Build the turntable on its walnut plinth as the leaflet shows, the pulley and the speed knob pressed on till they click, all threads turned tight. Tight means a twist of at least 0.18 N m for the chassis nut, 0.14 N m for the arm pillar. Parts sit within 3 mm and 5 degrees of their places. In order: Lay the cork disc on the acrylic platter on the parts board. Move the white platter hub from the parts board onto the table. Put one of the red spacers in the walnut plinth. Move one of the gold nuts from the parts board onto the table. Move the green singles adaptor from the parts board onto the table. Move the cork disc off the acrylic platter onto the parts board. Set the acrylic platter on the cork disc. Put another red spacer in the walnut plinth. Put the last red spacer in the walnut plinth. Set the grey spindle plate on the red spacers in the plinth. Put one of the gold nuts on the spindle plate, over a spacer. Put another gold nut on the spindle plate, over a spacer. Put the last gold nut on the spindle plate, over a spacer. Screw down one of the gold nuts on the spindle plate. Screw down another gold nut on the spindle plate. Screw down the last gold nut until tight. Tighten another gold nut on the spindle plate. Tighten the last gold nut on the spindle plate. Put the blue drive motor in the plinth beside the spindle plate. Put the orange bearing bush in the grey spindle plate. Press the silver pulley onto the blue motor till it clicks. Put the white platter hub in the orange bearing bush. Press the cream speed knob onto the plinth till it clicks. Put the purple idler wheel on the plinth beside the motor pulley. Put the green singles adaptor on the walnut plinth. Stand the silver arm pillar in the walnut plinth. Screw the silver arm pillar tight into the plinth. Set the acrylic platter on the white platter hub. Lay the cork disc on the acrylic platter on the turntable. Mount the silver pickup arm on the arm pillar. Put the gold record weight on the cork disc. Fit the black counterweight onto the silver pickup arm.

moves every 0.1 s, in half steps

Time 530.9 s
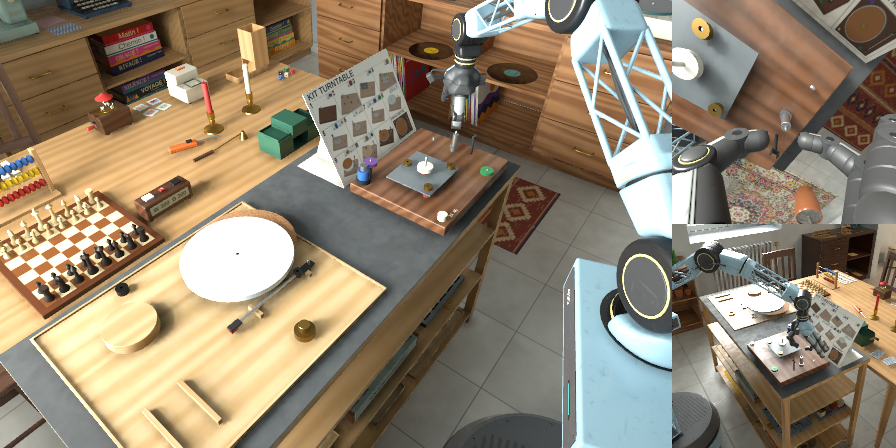C542 R589684569500600499515500599034t500470658i530622659m500527660r470625657e609565467

R521500504500502500500 B500500504
R515500503500502500500 B500500503
R512498503500502500500
R511500501
R507500499
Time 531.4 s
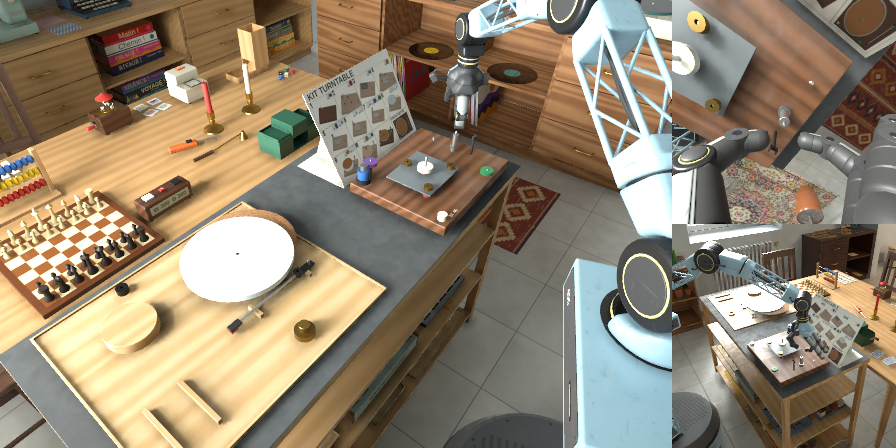C542 R591684570500600499516501599034t500470658i530622659m500527660r470625657e610566467

R509498498 B502500500
R509498498 B504500500
R510500497 B506500500
R512500496 B507500500
R515500493500502500500 B508500500
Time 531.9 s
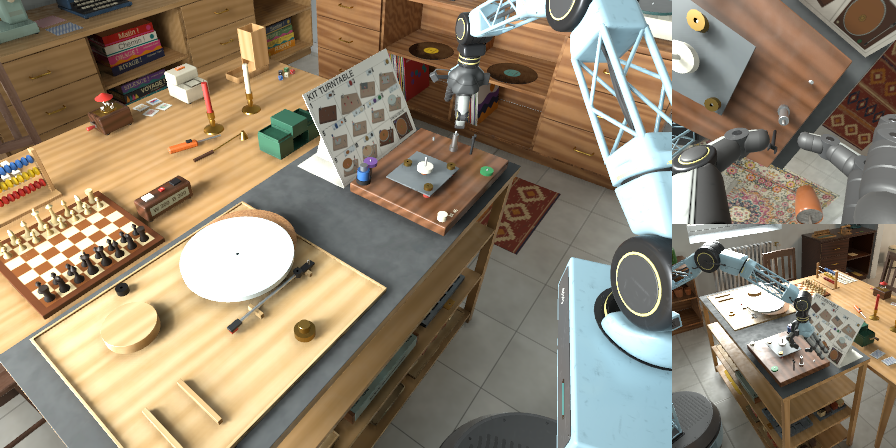C542 R591684570500600500516500599034t500470658i530622659m500527660r470625657e609565467

R518500494 B509500500
R521500491 B511500500
R524500491e519490495 B512500500
R525500490e522490495 B513500499
R527498492 B514500499
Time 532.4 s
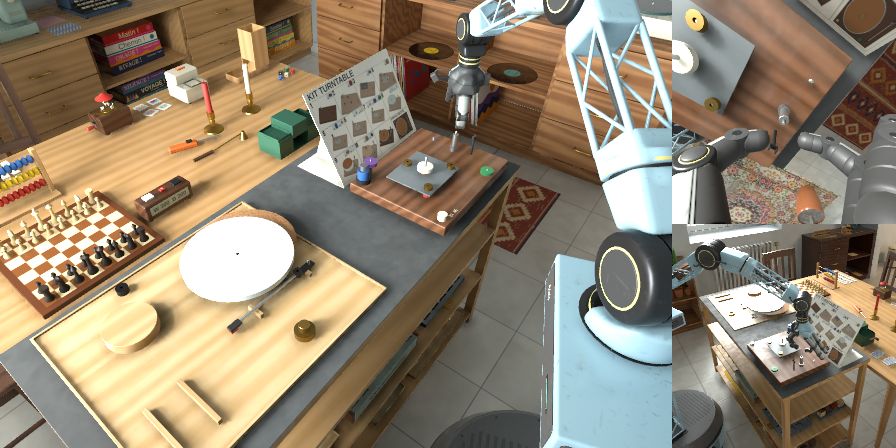C542 R592684570500600500517500599034t500470658i530622659m500527660r470625657e607562468

R527498489 B515500500
R529500488 B515500500
R531500488 B516500500
R531500488 B516500500
R530498489 B517500500
